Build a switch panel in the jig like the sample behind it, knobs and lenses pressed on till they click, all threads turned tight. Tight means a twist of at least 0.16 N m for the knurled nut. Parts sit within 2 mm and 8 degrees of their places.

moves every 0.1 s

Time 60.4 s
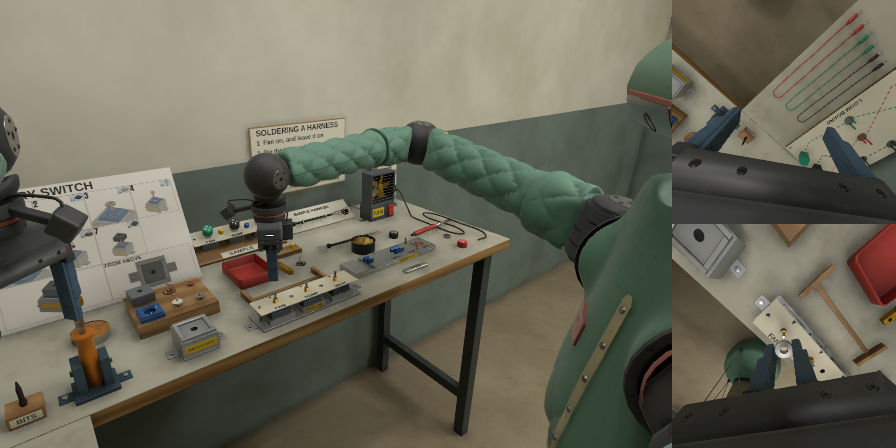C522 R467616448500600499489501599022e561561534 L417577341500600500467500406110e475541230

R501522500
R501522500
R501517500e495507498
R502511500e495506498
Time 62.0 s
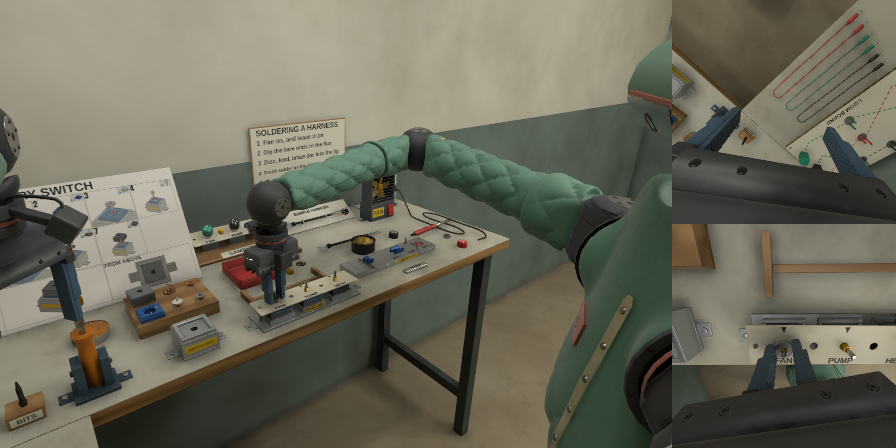C522 R467629448500600499574500567022e560565534 L417578341500600500467500406110e475542230

R501501501500557500500
R501501501500557500500
R501501501500558499500e495499497
R501500501500557499500
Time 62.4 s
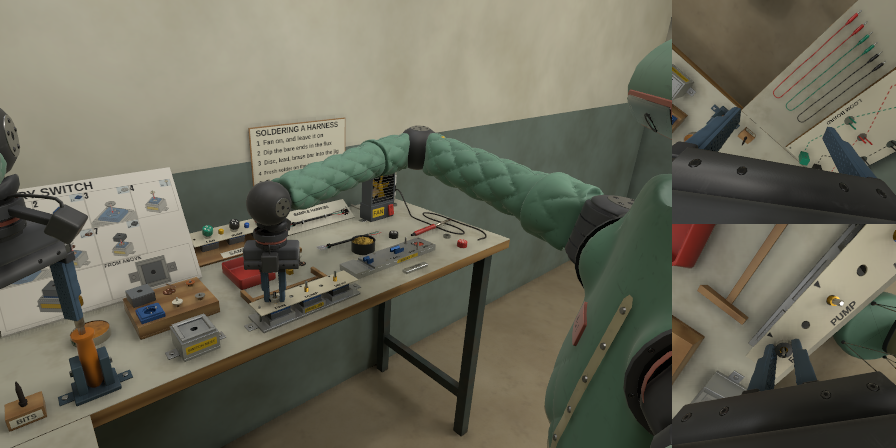C522 R467629448500600500600500490022e560563534 L417577341500600500467500406110e475541230

R502501501500557500500e496496497
R502501501500557500500
R502501501500556499500
R501501501500556499500e495499497
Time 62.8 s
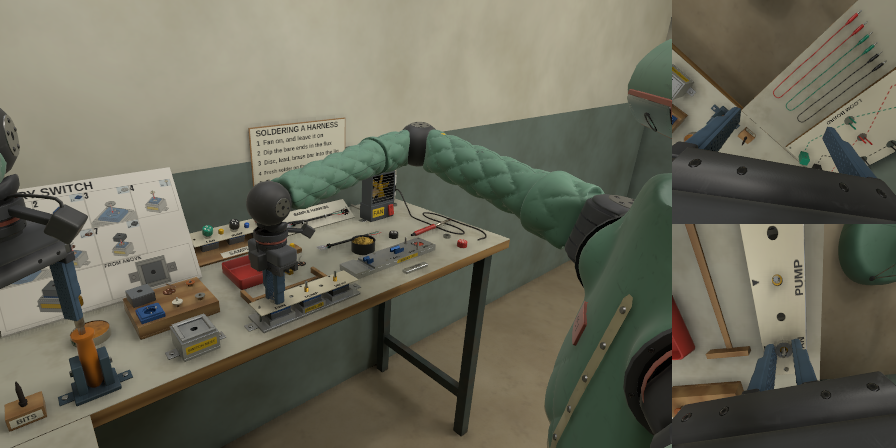C522 R467629448500600500561500420022e560561533 L417577341500600500467500406110e475541230

R501500500500557500500
R501500500500557500500e495498497
R501500500500557500500
R501500500500558500500e495498497
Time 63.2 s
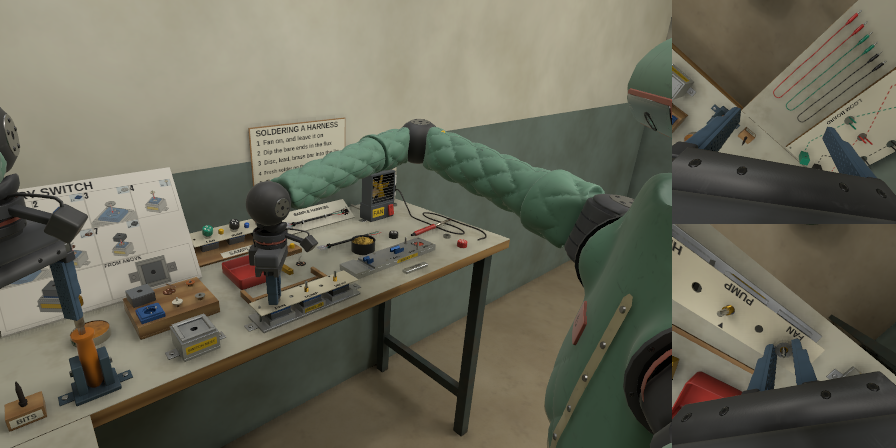C522 R467629448500600500492500400022e560559533 L417577341500600500467500406110e475541230

R501500501500557500500e496496497
R501500500500557500500
R501500500500556500500e496497497
R501500500500557500500
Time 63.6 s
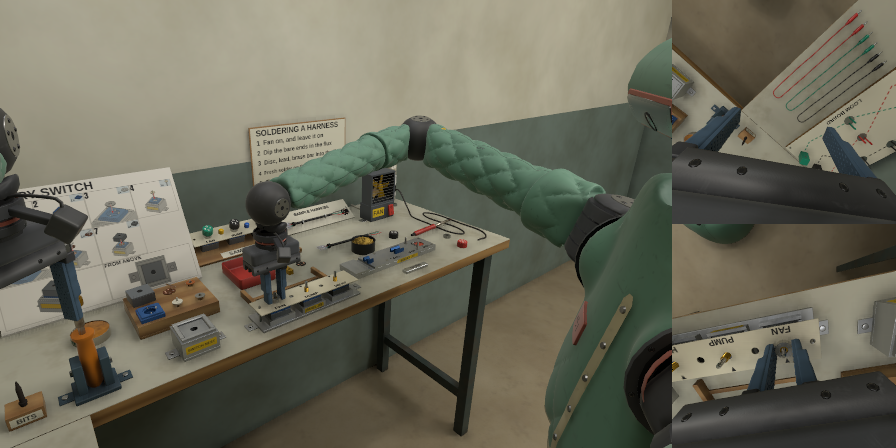C522 R467629448500600500415500448022e560556532 L417577341500600500467500406110e475541230

R501500500500556500500e496496497
R501500501500554500500
R501500500500546500500
R501500500500534500510e496499498
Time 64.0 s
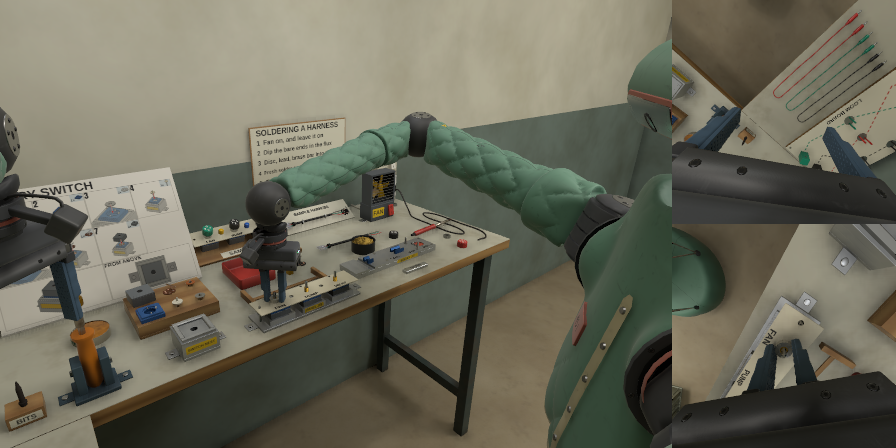C522 R467629448500600500402500522022e560554532 L417577341500600500467500406110e475541230

R501500500500519500500
hold
hold
R501499501500496501500
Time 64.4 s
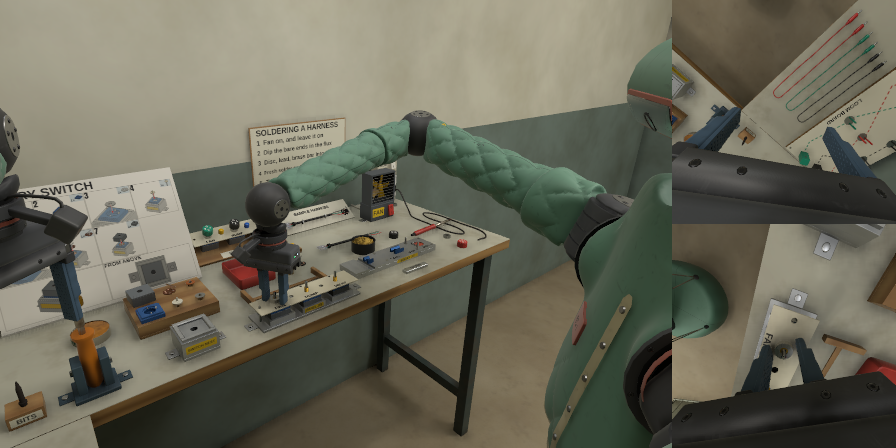C522 R467629448500600500407500538032e559553532 L417578341500600500467500406110e475541230

R502498501500477501500
R502498500500457500500e496506499
R501499500500447500500
R501499500500445500500e495509499
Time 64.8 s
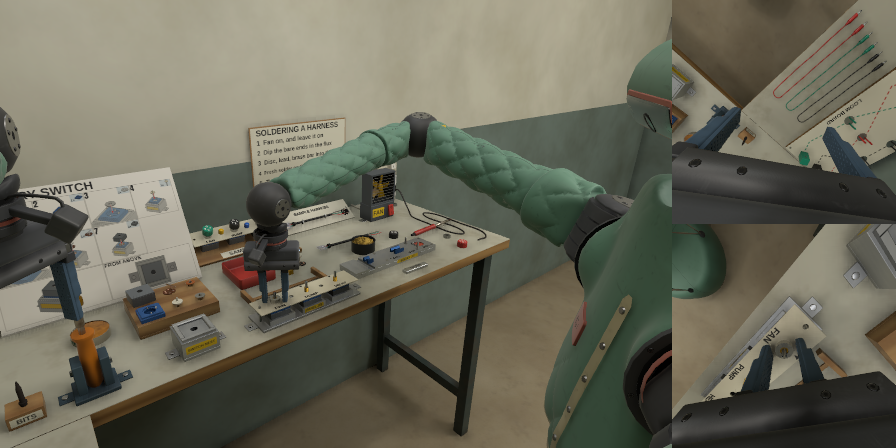C522 R467629448500600500401500487032e560555532 L417577341500600500467500406110e475541230

R501499501500444500500
R501498500500444500500e495508499
R501499500500445500500
R501499500500443500500e496506499
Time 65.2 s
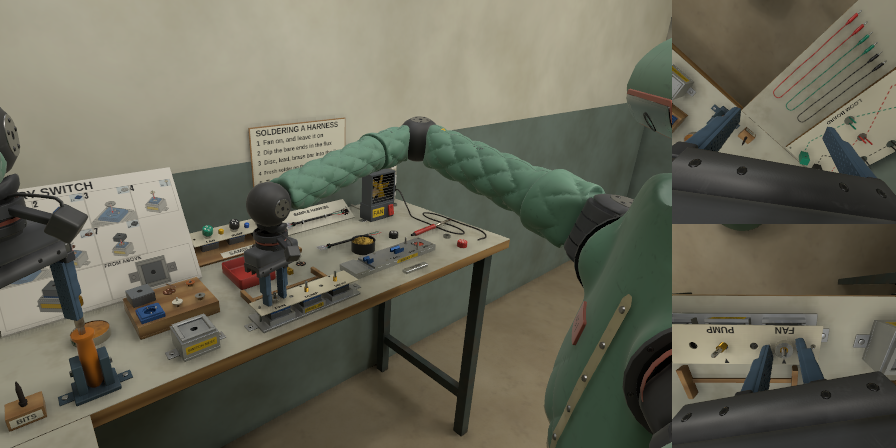C522 R467629448500600500443500418032e560558533 L417577341500600500467500406110e475541230

R501499501500445500500
R501498500500445500500
R502498500500444500500e496506499
R501499500500445500500
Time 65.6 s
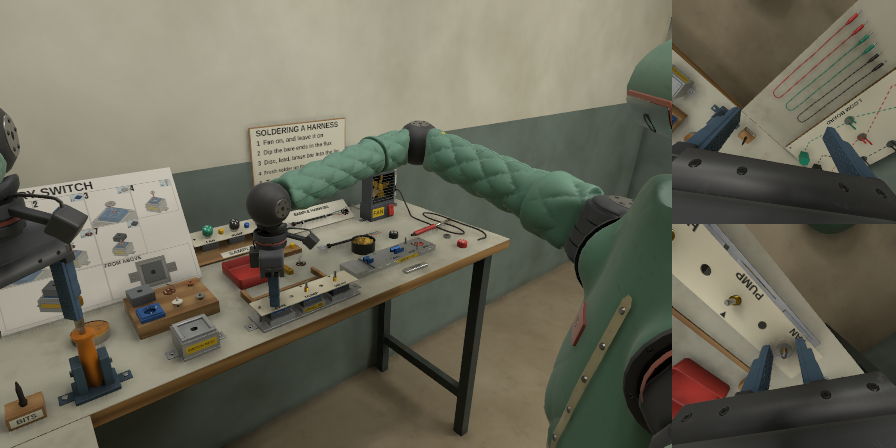C522 R467629448500600500521500402032e560560533 L417577341500600500467500406110e475541230

R501498500500445500500
R501499500500445500500e495509499
R501499501500444500500
R501499501500444500500e496506499
